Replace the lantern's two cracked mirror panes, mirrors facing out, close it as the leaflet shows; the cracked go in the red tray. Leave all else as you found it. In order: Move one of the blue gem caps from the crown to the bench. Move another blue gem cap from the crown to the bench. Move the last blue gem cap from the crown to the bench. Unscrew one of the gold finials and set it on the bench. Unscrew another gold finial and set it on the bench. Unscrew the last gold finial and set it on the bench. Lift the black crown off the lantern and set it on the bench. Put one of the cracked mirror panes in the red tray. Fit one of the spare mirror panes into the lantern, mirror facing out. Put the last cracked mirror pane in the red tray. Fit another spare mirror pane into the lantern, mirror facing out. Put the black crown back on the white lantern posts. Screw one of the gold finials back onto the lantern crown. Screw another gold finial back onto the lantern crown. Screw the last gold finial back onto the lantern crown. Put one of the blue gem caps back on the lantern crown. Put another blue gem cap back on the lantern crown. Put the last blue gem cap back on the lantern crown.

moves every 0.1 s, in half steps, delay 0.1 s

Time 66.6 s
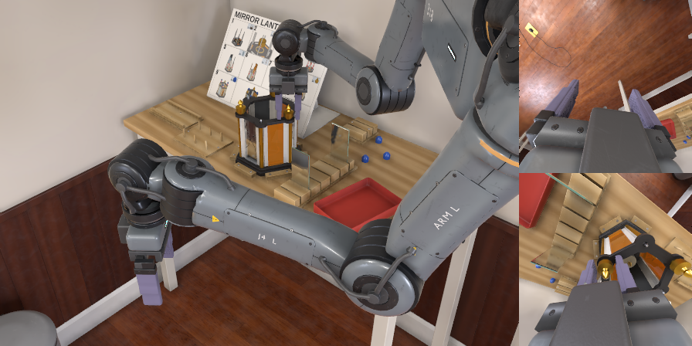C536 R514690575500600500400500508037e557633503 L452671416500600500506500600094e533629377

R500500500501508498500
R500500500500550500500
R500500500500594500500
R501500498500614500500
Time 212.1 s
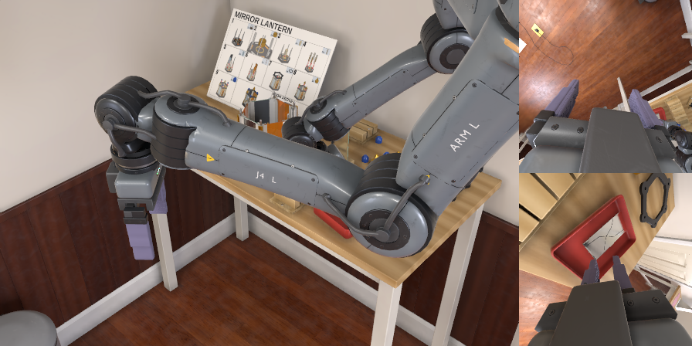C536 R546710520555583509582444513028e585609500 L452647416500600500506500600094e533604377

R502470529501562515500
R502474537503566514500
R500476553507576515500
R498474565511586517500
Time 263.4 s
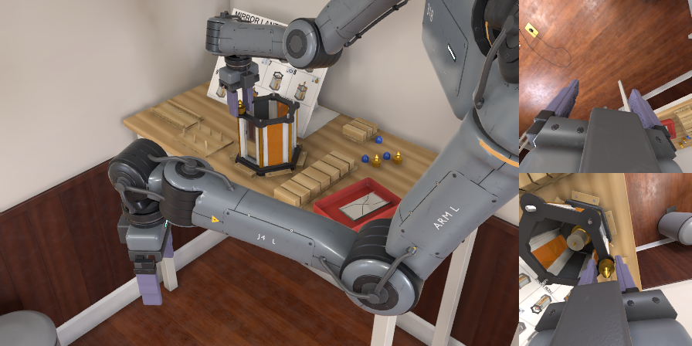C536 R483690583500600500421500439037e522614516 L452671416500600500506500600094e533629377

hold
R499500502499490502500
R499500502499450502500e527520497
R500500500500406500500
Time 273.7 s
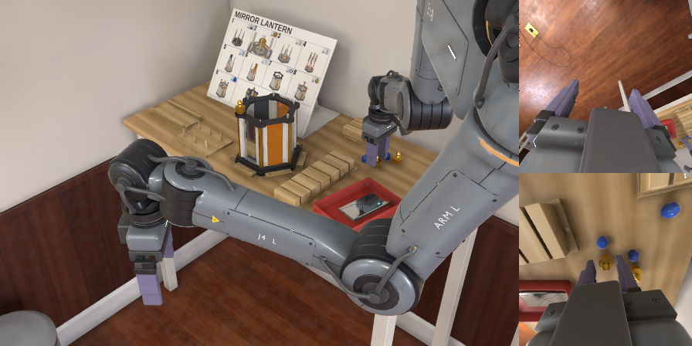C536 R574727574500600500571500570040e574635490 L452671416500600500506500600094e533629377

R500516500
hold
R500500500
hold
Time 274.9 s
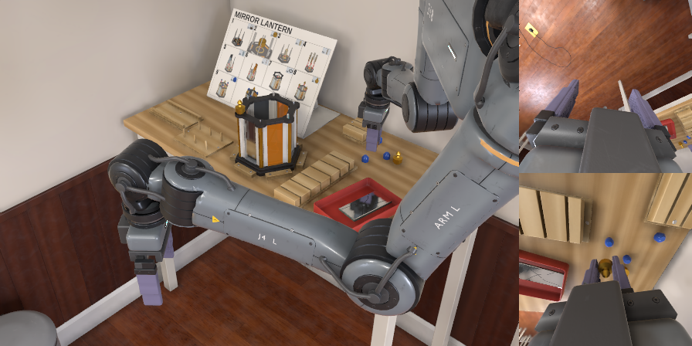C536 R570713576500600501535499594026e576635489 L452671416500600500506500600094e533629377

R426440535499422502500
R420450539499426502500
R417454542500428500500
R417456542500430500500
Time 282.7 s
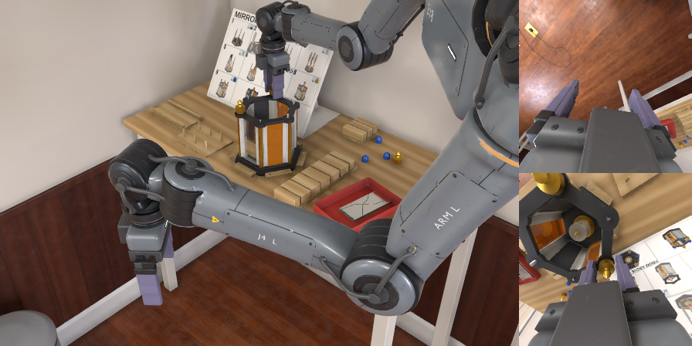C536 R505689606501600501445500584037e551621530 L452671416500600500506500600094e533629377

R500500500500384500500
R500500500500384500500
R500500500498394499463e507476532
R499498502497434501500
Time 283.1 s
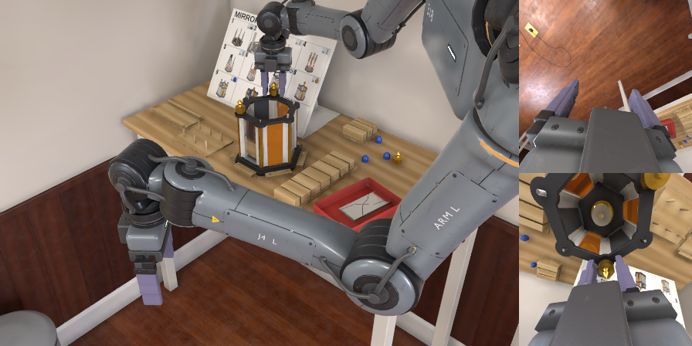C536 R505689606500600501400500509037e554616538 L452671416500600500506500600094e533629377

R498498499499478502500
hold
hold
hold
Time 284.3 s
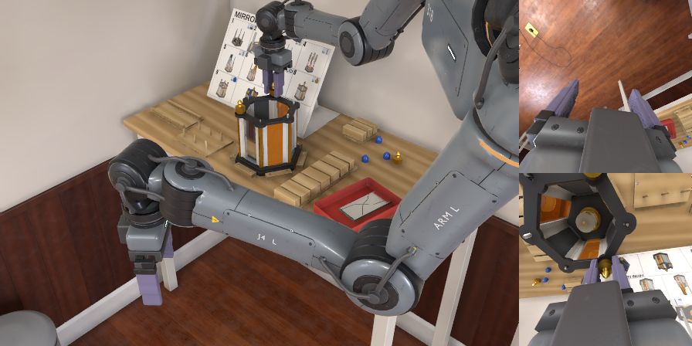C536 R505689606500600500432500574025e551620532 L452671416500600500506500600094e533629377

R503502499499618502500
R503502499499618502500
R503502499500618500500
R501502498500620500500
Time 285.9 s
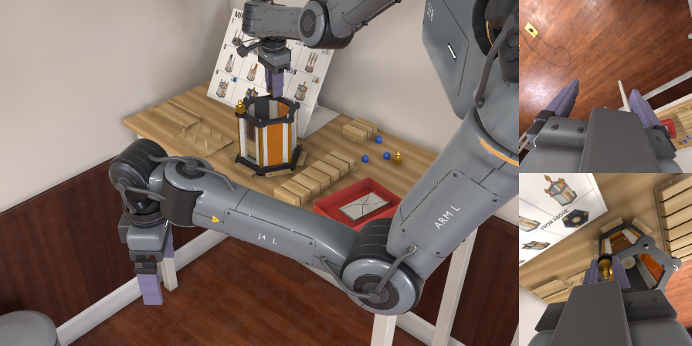C536 R506689606501600500545500410025e530610531 L452671416500600500506500600094e533629377

R498500499499502502500
hold
R500500500500492500500
R500500500500450500500
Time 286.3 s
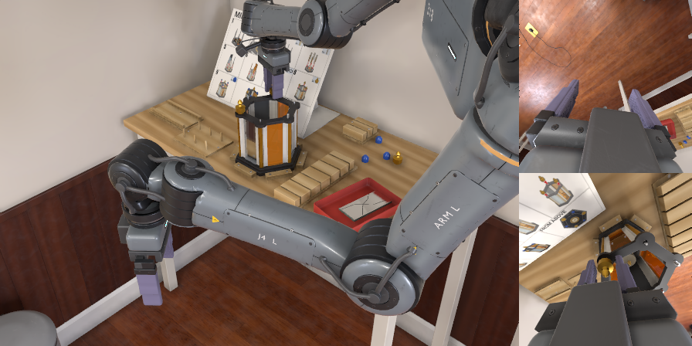C536 R505689606500600500543500409037e530610531 L452671416500600500506500600094e533629377

R500500500500406500500
R502500501500388500500
R501502498500384500500
R500500500500384500500
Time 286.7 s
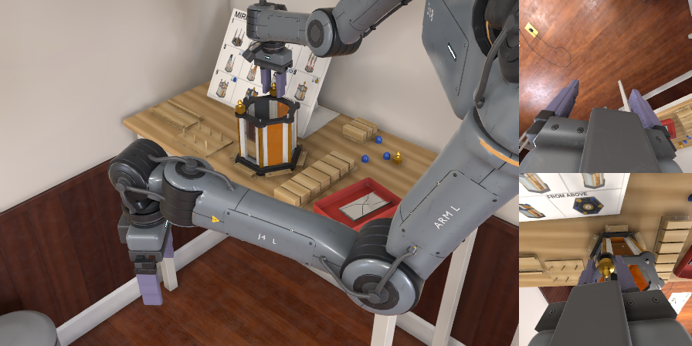C536 R505689606500600500586500449037e535615529 L452671416500600500506500600094e533629377

R500500500499384502500
R500500500499384502500
R500500500500386500500
R500500500500386500500
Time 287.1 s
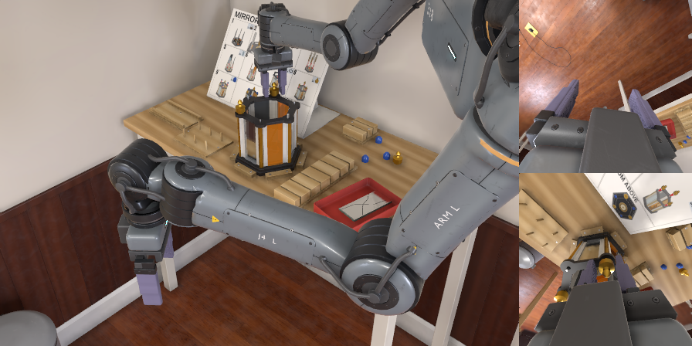C536 R505689606500600500593500536037e543620527 L452671416500600500506500600094e533629377

R500500500499384502500
R500502500499384502500
R500500500500386500500
R500500500500384500500
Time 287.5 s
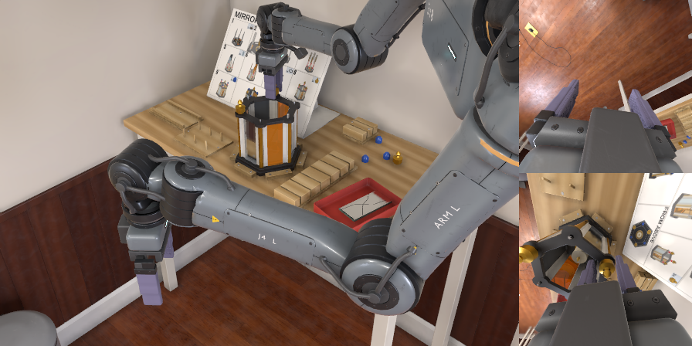C536 R505689606500600500531500595037e548621527 L452671416500600500506500600094e533629377

R499500502499384502500
R499500502499386502500
R500500500500384500500
R500500500500384500500
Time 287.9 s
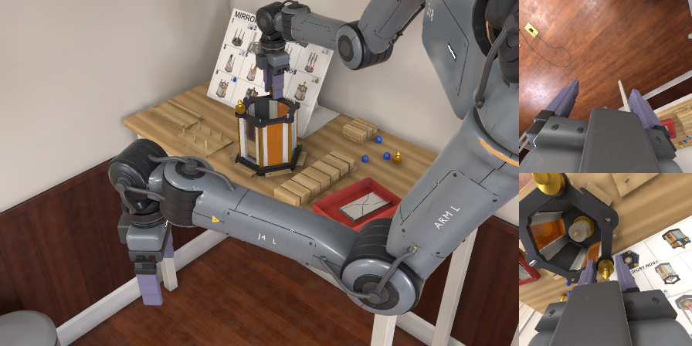C536 R505689606500600500445500584037e551620531 L452671416500600500506500600094e533629377

R500500500500384500500
R500498500498384499500
R500498500498394499463e506476532
R500498500499436502500
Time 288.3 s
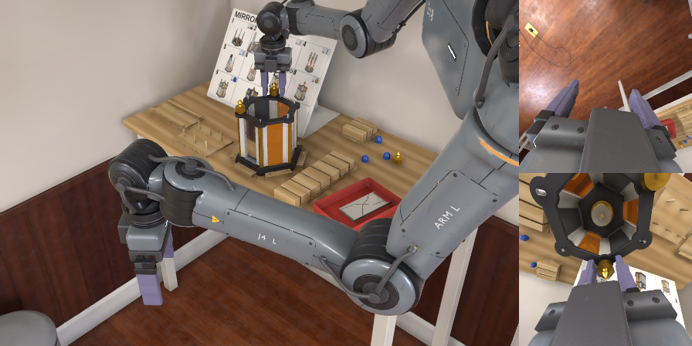C536 R505689606501600500400501509037e553616538 L452671416500600500506500600094e533629377

R501502498499478502500
hold
R498502499
hold
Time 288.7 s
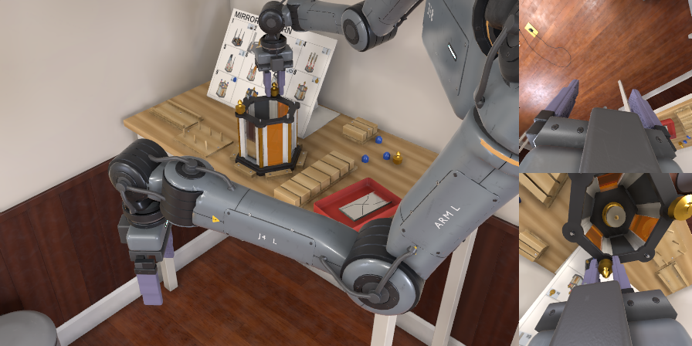C536 R505689606500600500402500479026e554614540 L452671416500600500506500600094e533629377

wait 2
R498502499500552500500
R498502499500600500500
R498502499499616502500
R498502499499620502500
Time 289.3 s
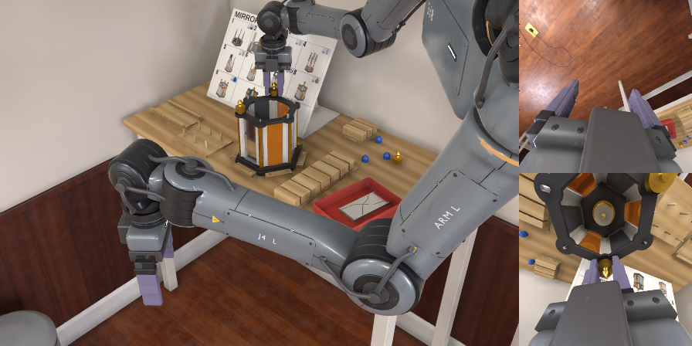C536 R505689606500600500403500526026e553616537 L452671416500600500506500600094e533629377

R498502499500620500500
R498502499500620500500
R498502499499620502500
R498502499499620502500
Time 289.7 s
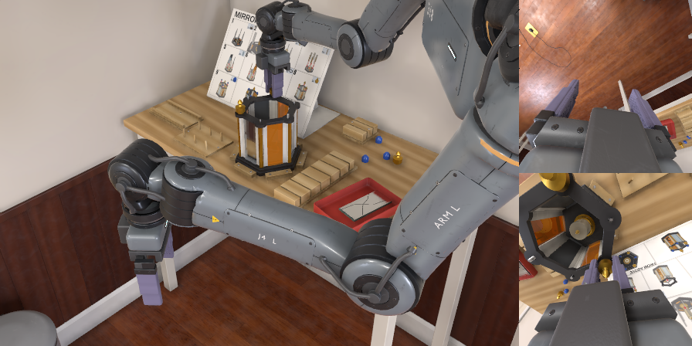C536 R505689606500600500460500592026e551620531 L452671416500600500506500600094e533629377

R499502497500620500500
R499502497500620500500
R499502497500620500500
R499502497502620501500
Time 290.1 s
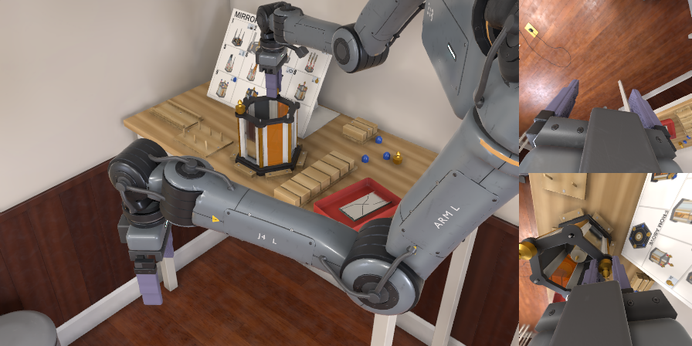C536 R505689606500600500547500588026e548621528 L452671416500600500506500600094e533629377

R499502497502620501500
R499502497500620500500
R499502497500620500500e464484504
R499502497500620500500
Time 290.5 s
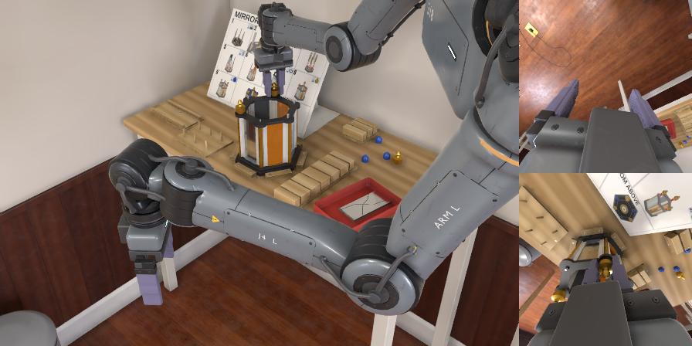C536 R505689607500600500598500519026e544620527 L452671416500600500506500600094e533629377

R497502497499620502500
R497502497499620502500
R497502497499620502500
R497502497499612502511
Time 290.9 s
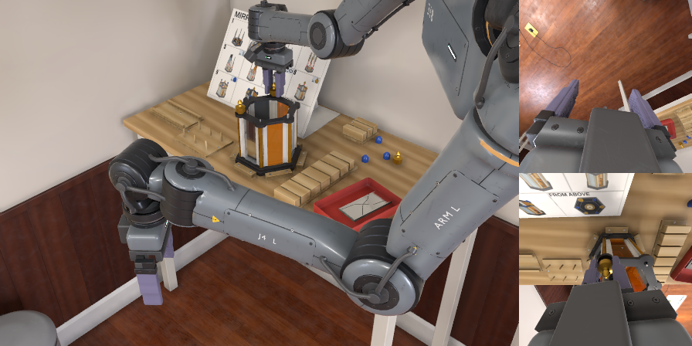C536 R505689606500600500576500435026e535615529 L452671416500600500506500600094e533629377

R497502497500570500500
hold
R497502497499506502500
hold
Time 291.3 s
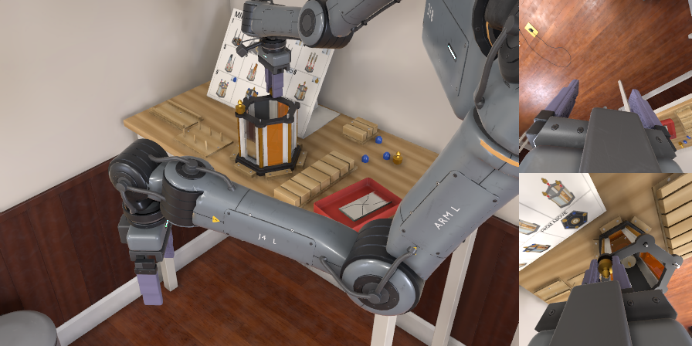C536 R506689606501600500543500410026e530610531 L452671416500600500506500600094e533629377

hold
R500500500502492501500
R500500500502450501500
R500500500500408500500
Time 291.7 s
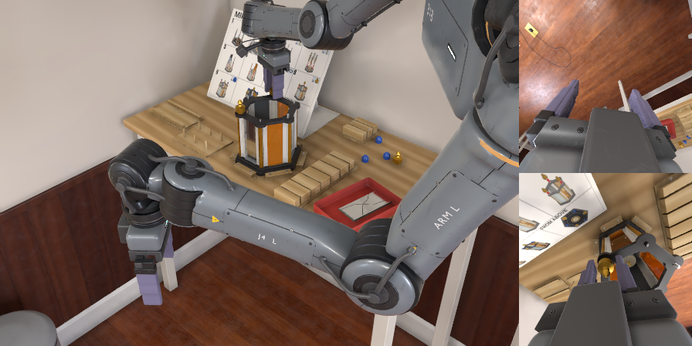C536 R505689606500600501550501413037e530611531 L452671416500600500506500600094e533629377

R500500500498388499500
R500500500500384500500
R500500500500384500500
R501502498500384500500
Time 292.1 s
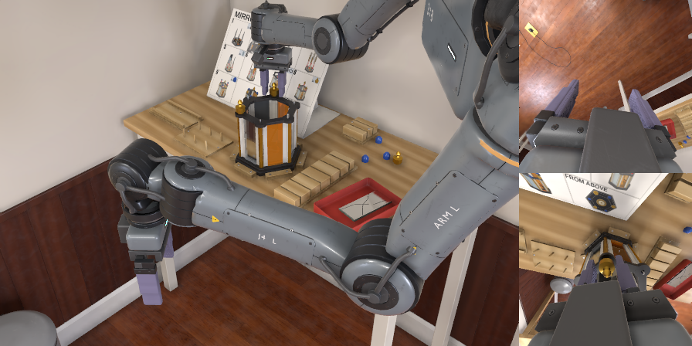C536 R505689606500600500598500481037e538617528 L452671416500600500506500600094e533629377

R502500501499384502500
R502500501499386502500
R500500500500386500500
R498500499500384500500
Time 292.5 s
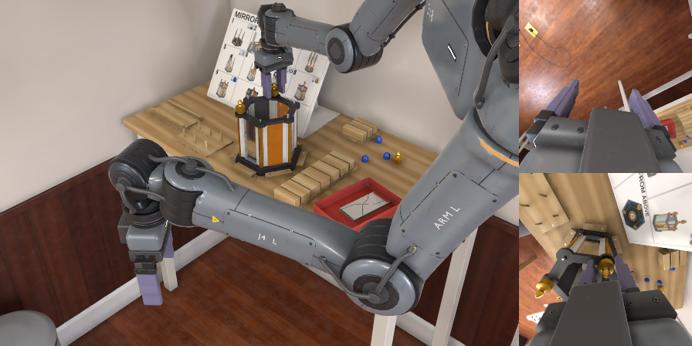C536 R505689606500600500577500564037e545621527 L452671416500600500506500600094e533629377

R500500500500384500500
R500500500499384502500
R500500500499384502500
R499500502500386500500
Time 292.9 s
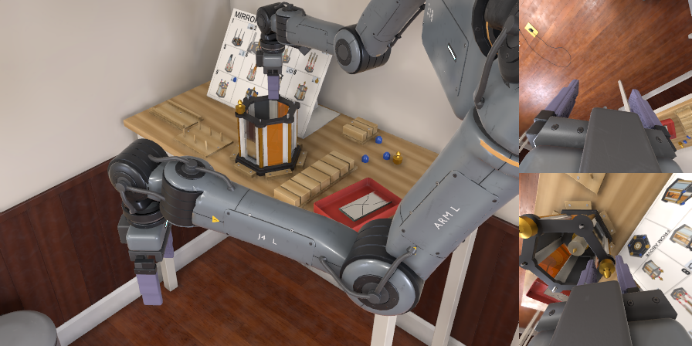C536 R505689606500600500497500600037e549622528 L452671416500600500506500600094e533629377

R499500502500386500500
R500500500500384500500
R500500500498384499500
R500500500498384499500
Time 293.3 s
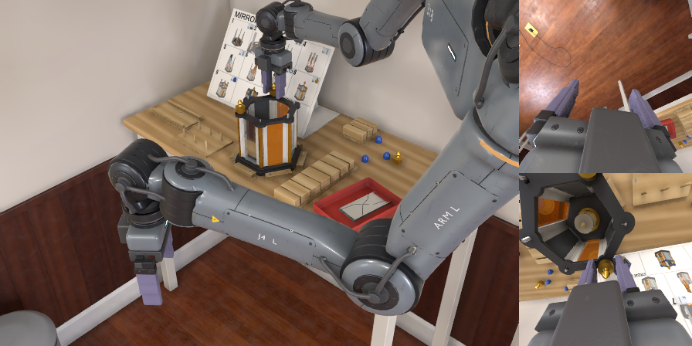C536 R505689606501600501420500560037e552620532 L452671416500600500506500600094e533629377

R499498502499386502500e508480531
R500500500499394502463
R501500498497434501500
R500500500498478499500
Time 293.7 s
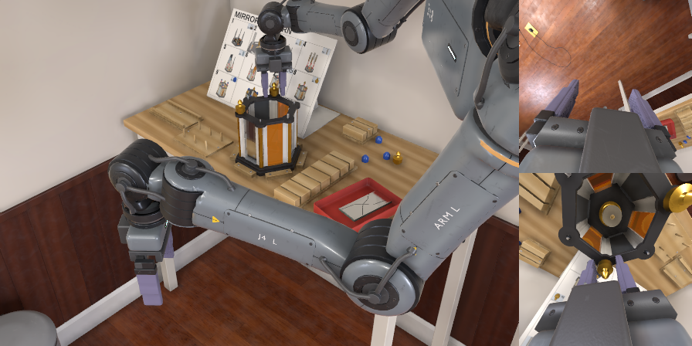C536 R505689606500600500401500483037e554615539 L452671416500600500506500600094e533629377

R498500499500498500500
hold
hold
R498500499500508500500
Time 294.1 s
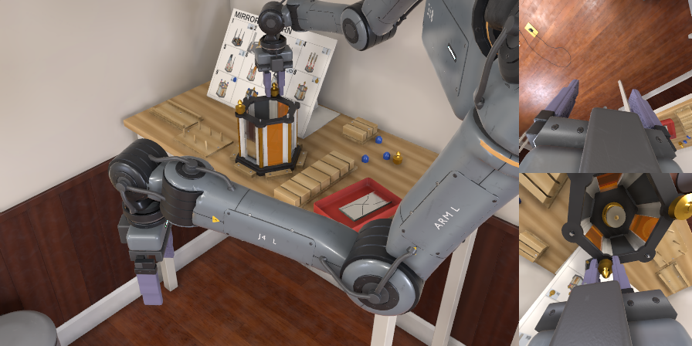C536 R505689606500600500402500479026e554614541 L452671416500600500506500600094e533629377

R498500499500550500500
R498500499500596500500
R498500499500614500500
R498500499500618500500
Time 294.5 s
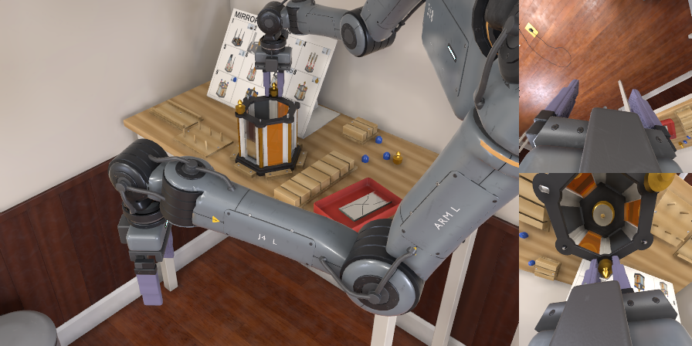C536 R505689606500600500404500527026e553616537 L452671416500600500506500600094e533629377

R498500499500618500500
R498500499500618500500
R498500499500618500500
R499500497502620501500
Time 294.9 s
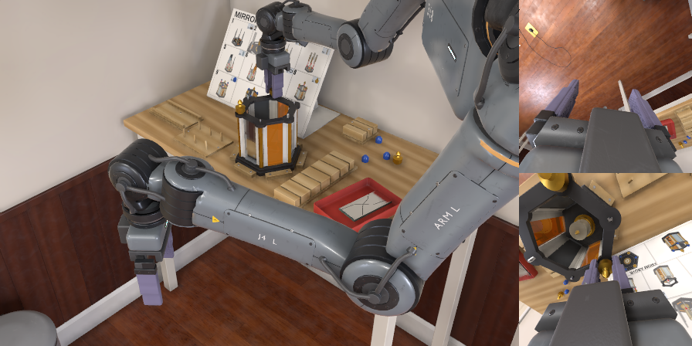C536 R505689606500600500461500592026e551620531 L452671416500600500506500600094e533629377

R499500497502618501500
R499500497500618500500
R499500497500618500500
R499500497500618500500e475494493
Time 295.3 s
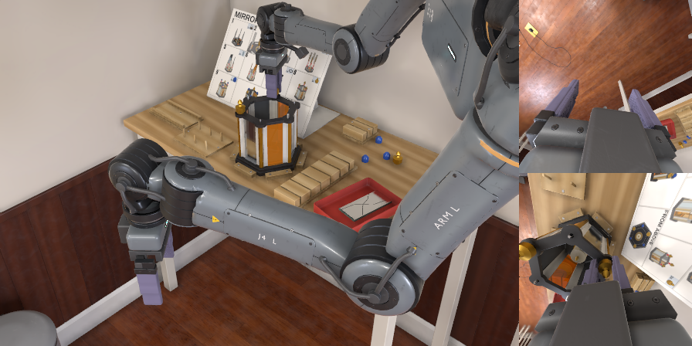C536 R505689606500600500547500588026e548621528 L452671416500600500506500600094e533629377

R499500497500620500500
R497500497499620502500
R497500497500618500500
R497500497500618500500
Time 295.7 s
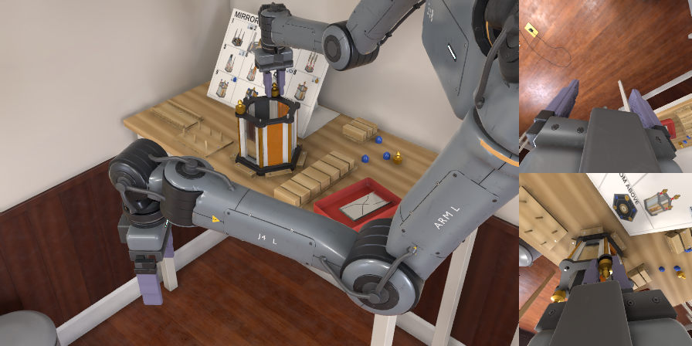C536 R505689606500600500598500518026e543620527 L452671416500600500506500600094e533629377

R497500497500618500500
R497500497499618502500
R496500499499618502500
R496500499500612500511
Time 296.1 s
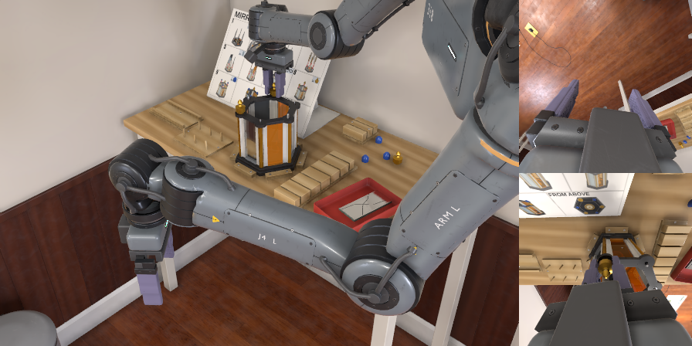C536 R506689606500600500576500435026e535615529 L452671416500600500506500600094e533629377

R497500497500570500500
hold
hold
R499500497500502500500
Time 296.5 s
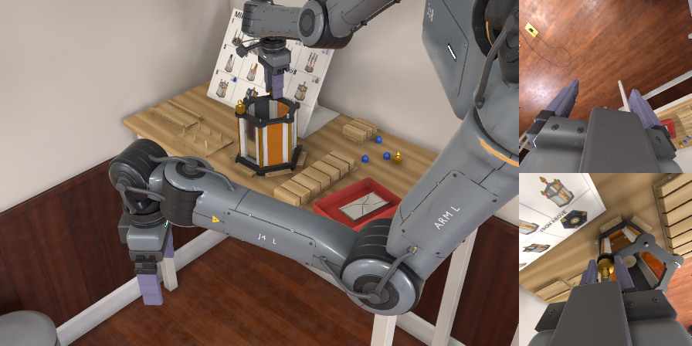C536 R505689606500600500543500410037e530610531 L452671416500600500506500600094e533629377

hold
hold
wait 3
R501500503
hold
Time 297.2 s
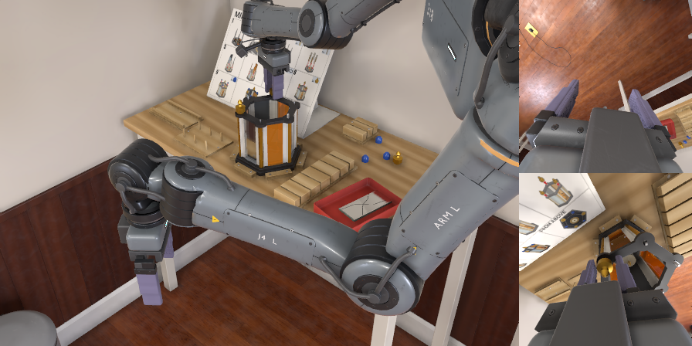C536 R505689606500600500542500409037e530610531 L452671416500600500506500600094e533629377

hold
hold
R500500500500450500500
R500500500500400500500
R501502498500384500500
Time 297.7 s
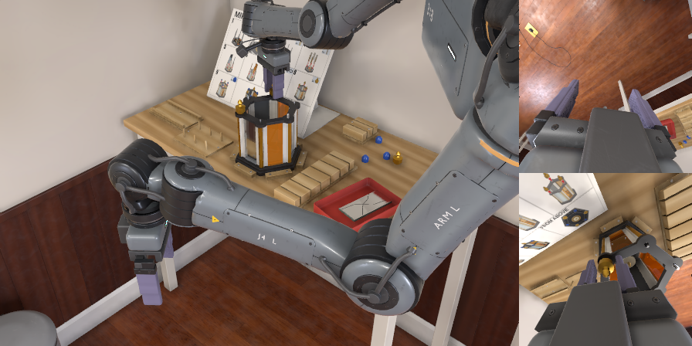C536 R505689606500600500556500417037e531611531 L452671416500600500506500600094e533629377

R500500500499384502500
R500500500499384502500
R500500500500386500500
R500500500500386500500
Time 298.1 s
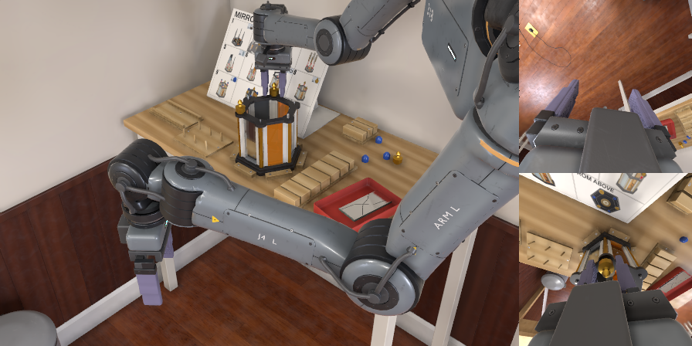C536 R505689606500600500600500492037e540618528 L452671416500600500506500600094e533629377

R500500500499384502500
R500500500499384502500
R500500500500384500500
R500500500500386500500
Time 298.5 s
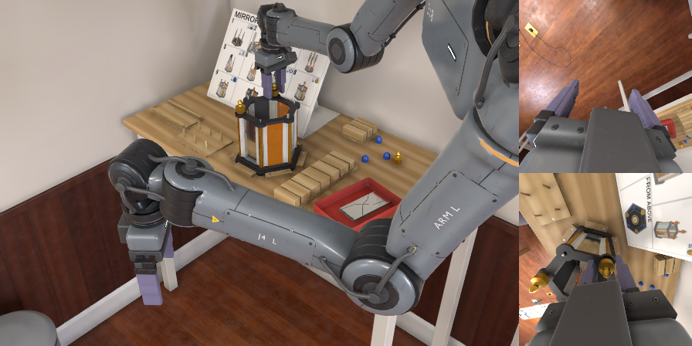C536 R505689606500600500569500573037e546621527 L452671416500600500506500600094e533629377

R500500500500386500500
R500500500499384502500
R499500502499384502500
R499500502500384500500
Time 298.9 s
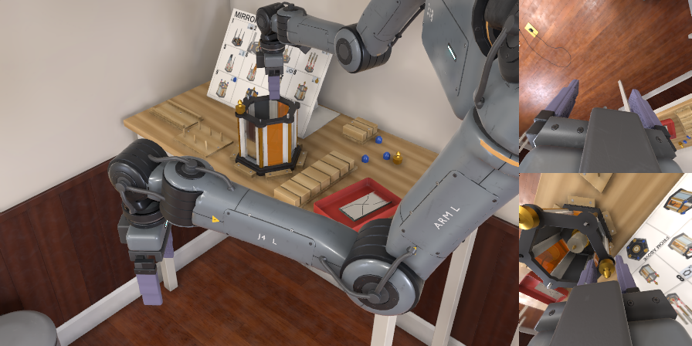C536 R505689606500600500486500599037e550621529 L452671416500600500506500600094e533629377

R500500500500384500500
R500500500500386500500
R500500500498386499500
R500500500497384501500e507478532
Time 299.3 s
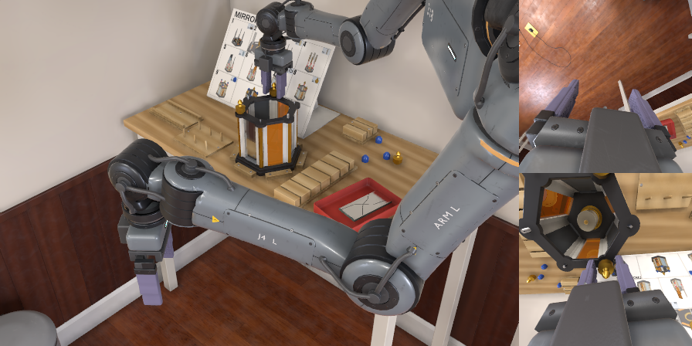C536 R505689606500600501414500551037e552618534 L452671416500600500506500600094e533629377

R500498500499392502463
R501500498500434500500
hold
hold
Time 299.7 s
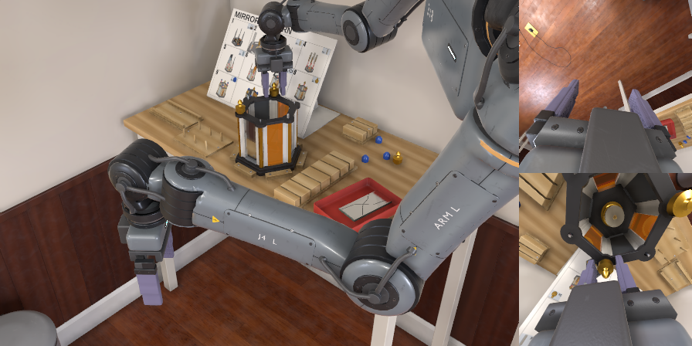C536 R505689606500600501402500481037e554614540 L452671416500600500506500600094e533629377

hold
R500500500500500500500
R500500500500508500500
R498500499500550500500
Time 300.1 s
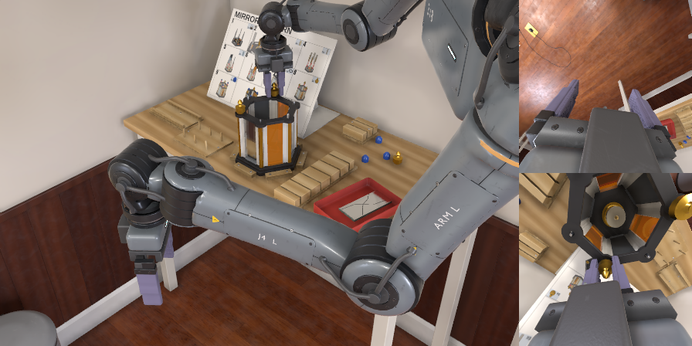C536 R505689606500600500402500480025e554614540 L452671416500600500506500600094e533629377

R498500499500594500500
R500500500499614502500
R500500500499618502500
R500500500500618500500
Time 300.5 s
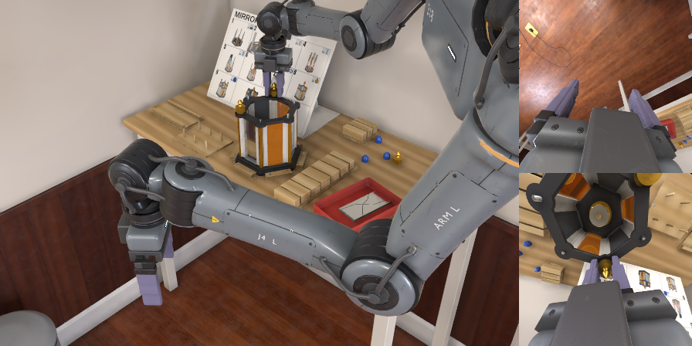C536 R505689606500600500407500538025e553618535 L452671416500600500506500600094e533629377

R500500500500618500500
R500500500500618500500
R500500500500618500500
R501500498500618500500
